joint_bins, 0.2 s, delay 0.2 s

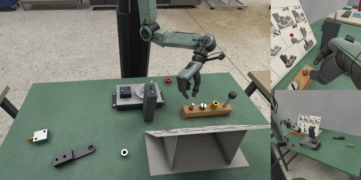R joints -41 6 99 -47 -97 122, 550 176 112, 51 9 -86, 17 -98 0, 8, tips 20 36 147, 21 75 149, 8 52 88, -13 48 79. Torso joints 785. Base. Camera 993 -177 677, -67 12 -73, 15 99 2

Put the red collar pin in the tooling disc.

131 133 114 129 136 132 35 128 128 128 128 128 128 128 128 128 128 128 128 128 128 128 128
